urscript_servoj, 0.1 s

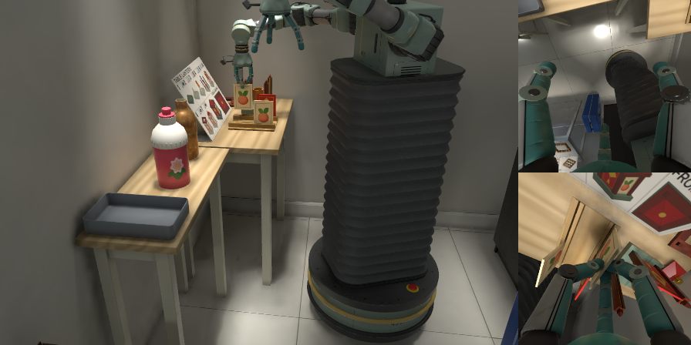R joints 85 72 -97 83 -119 94 -87, 458 -537 912, 0 0 -100, -34 -94 0, 1, tips 0 -9 147, 5 5 146, -6 5 145. L joints 119 22 -90 95 -104 122 -57, 448 69 1202, 0 0 -100, 0 -100 0, 142, tips 0 82 147, 71 -41 147, -71 -41 147. Torso joints 395. Base. Camera 762 1428 1465, -17 -88 -45, -98 19 -2
servoj([1.4921, 1.2614, -1.6869, 1.4471, -2.0690, 1.6410, -1.5263]) # right
rq_move(254) # right
set_thumb([0.000, -0.009, 0.147]) # right
set_index([0.005, 0.005, 0.146]) # right
set_middle([-0.006, 0.005, 0.145]) # right
servoj([2.0707, 0.3908, -1.5678, 1.6640, -1.8205, 2.1219, -0.9905]) # left
rq_move(0) # left
set_thumb([0.000, 0.082, 0.147]) # left
set_index([0.071, -0.041, 0.147]) # left
set_middle([-0.071, -0.041, 0.147]) # left
set_torso([0.395])
set_base([0.000, 0.000, 0.0000])

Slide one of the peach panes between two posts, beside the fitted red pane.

servoj([1.6747, 1.2841, -1.7053, 1.4685, -2.1280, 1.8580, -1.6295]) # right
rq_move(255) # right
set_thumb([0.000, 0.005, 0.139]) # right
set_index([-0.008, -0.005, 0.136]) # right
set_middle([0.007, -0.005, 0.136]) # right
servoj([2.0677, 0.3918, -1.5674, 1.6665, -1.8219, 2.1194, -0.9877]) # left
set_torso([0.396])
set_base([0.000, 0.000, -0.0001])
